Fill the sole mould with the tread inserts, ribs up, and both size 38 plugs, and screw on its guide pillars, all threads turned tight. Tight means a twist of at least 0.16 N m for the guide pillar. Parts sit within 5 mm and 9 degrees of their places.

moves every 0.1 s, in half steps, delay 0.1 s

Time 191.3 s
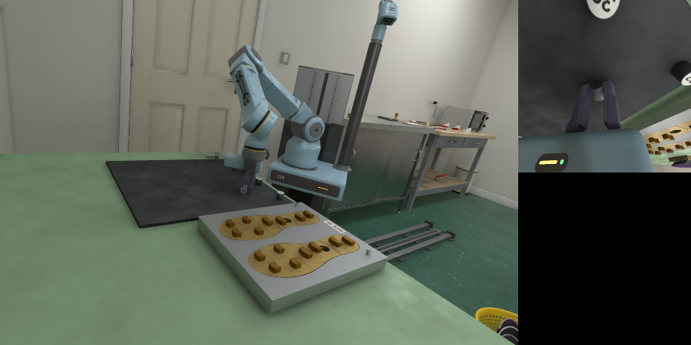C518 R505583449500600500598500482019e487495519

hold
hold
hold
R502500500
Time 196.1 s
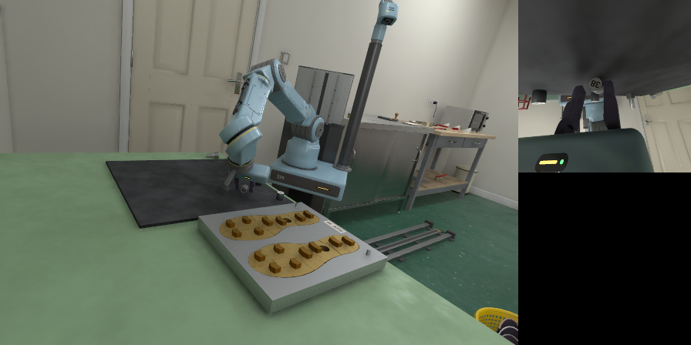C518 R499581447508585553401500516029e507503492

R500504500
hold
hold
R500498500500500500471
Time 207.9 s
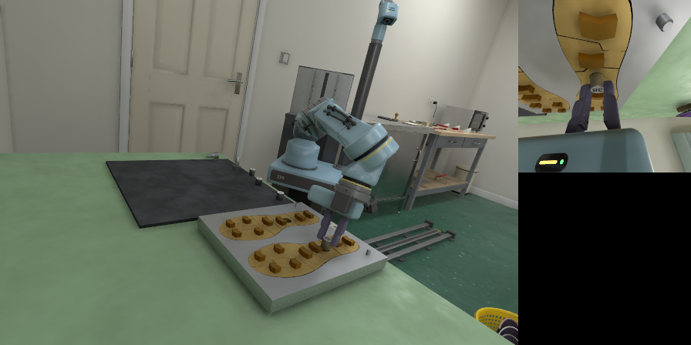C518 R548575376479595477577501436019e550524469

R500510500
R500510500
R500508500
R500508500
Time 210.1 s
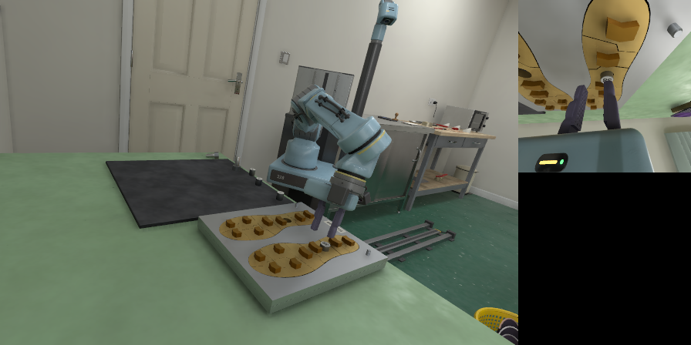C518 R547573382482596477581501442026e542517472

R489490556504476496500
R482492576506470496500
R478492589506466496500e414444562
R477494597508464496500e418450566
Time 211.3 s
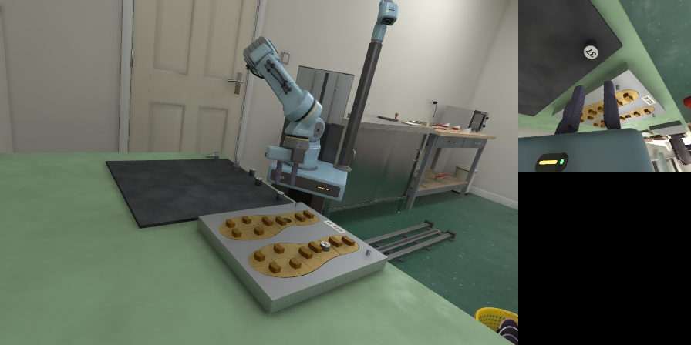C518 R531570441501599486599501512029e499487512

R461502603508464502500e464480579
R461502599508466502500e470482579
R457504599508466502500e474482581
R455504601508464504500e478484583
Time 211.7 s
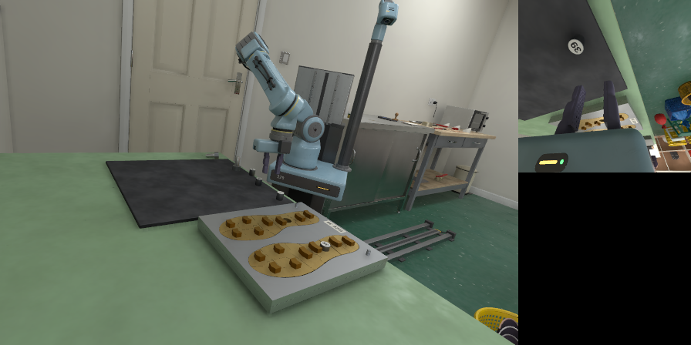C518 R523570463503600492593500538029e491483530

R455504601508464504500e482484584
R455506599508466504500e486486584
R458508585506470504500
R466512563504478502500
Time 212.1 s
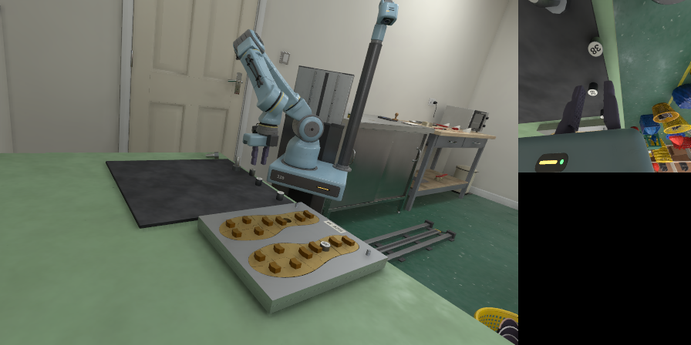C518 R513571485501600498579500561029e486479548

R481510538504486502500
R492506516
R498502504
hold
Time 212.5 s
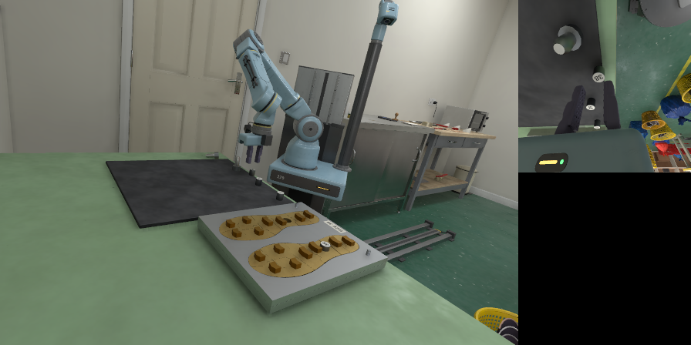C518 R509573492500600500574500568029e486478556

hold
R502518500
R504534500
R504534498
R502526498
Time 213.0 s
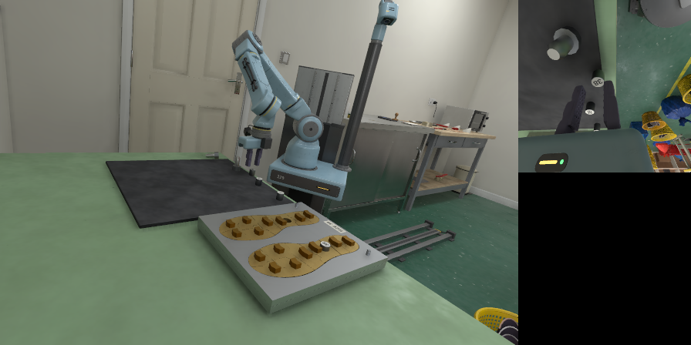C518 R509577492500600500574500567029e485480554

R500516500
R498510500
hold
hold
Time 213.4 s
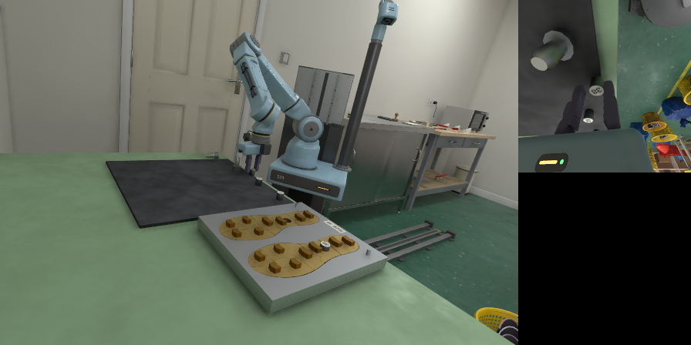C518 R509581492500600500574500567029e483482552

R500500498500500500471
hold
R500500500
hold
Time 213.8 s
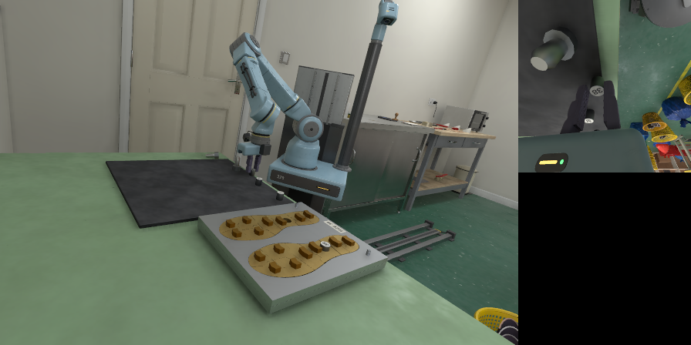C518 R509581491500600500574500568020e483482551

hold
hold
hold
hold
R500486500
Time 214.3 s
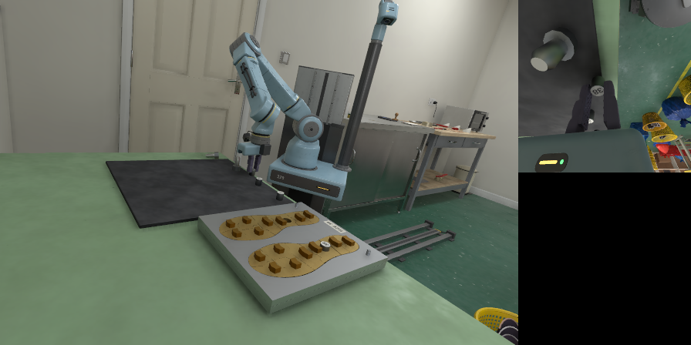C518 R509581491500600500574500567018e483482552

R502472494500504500500e506490510
R509464466500522500500
R516464436500540500500
R520470419500550500500
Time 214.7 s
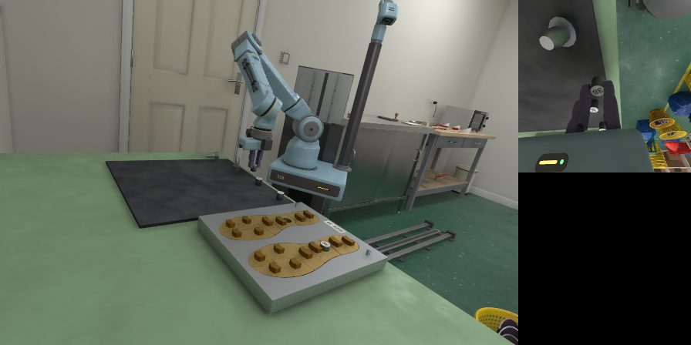C518 R511575486500600500581500559018e485480551

R520482415500554498500
R520490411500556498500e514516424
R520494411500556500500e516518424
R520494413500554500500e522518427
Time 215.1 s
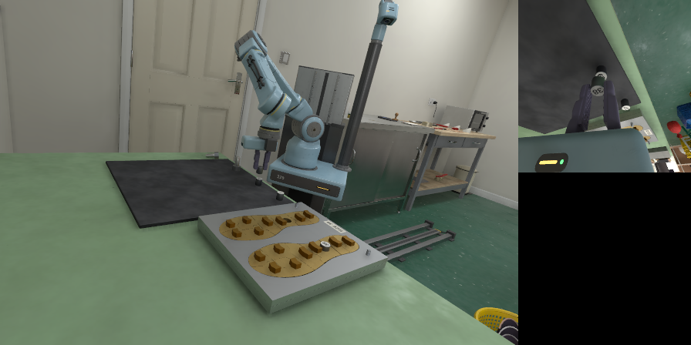C518 R515571468500600500598499522018e489481536

R522496413500556500500e526518427
R520498413500556500500e528520429
R520498411500556500500e532522427
R520498413500554500500e534524431
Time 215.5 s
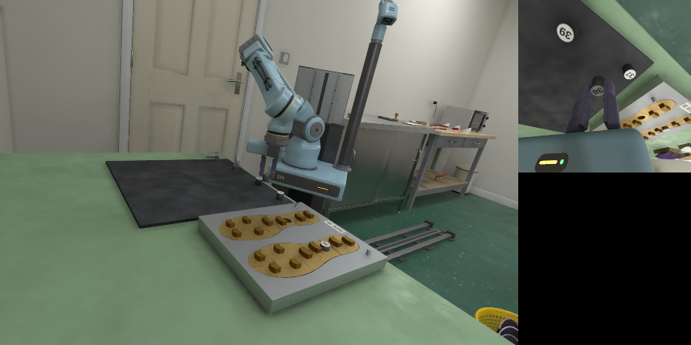C518 R520571448500600500598500479018e495485520

R520500415500554500500e536528431
R520502413500554500500e540530431
R518502412500554500500e542534433
R520502413500556500500e546538433
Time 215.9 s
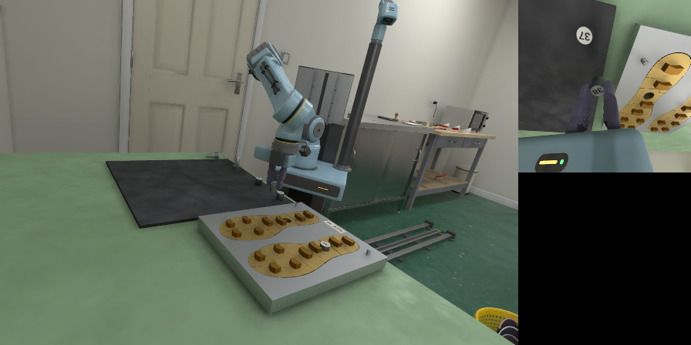C518 R524571429500600500581500442018e503491505

R520504413500556500500e550542433
R520506413500556500500e556548431
R518510416500552500500e558552436
R514512432498542500500e549546447
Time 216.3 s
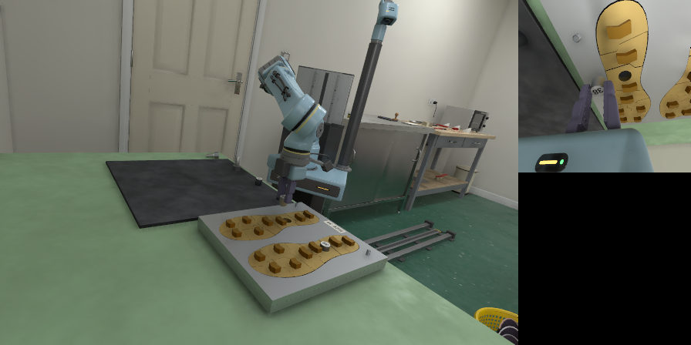C518 R528571412500600501554500416018e514501490

R509512454498530502500e535536465
R503506478
R502502492500504500500
hold
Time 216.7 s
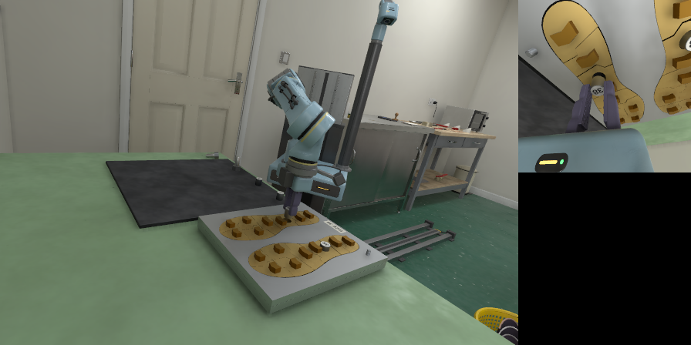C518 R530574401500600500534500406018e522509481

hold
hold
R498504500
R498508500502498502500
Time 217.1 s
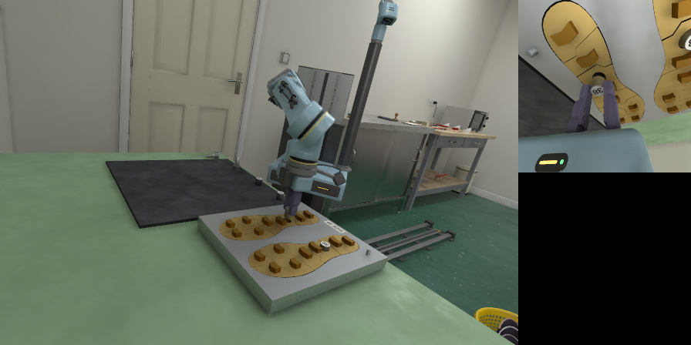C518 R530574401500600500533500406018e522509481

R500510500
R502510500
R500510500
R500510500
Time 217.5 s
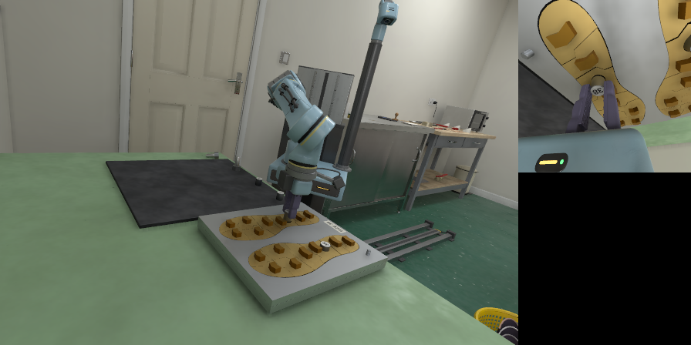C518 R530576401499600501534501406018e523510481

R500510500
R500510500
R500510500
R500508500
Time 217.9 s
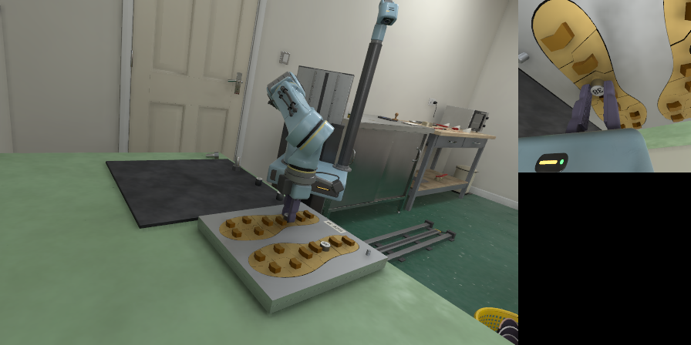C518 R530578401499600501534501406018e522511480

hold
hold
R498502500500500500510
R498502500500500500507
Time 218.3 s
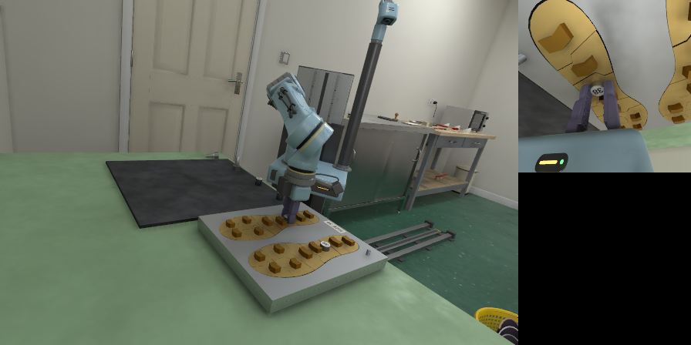C518 R530579401499600501534501406019e522511480

R500500500
hold
hold
R500500498
R500498496
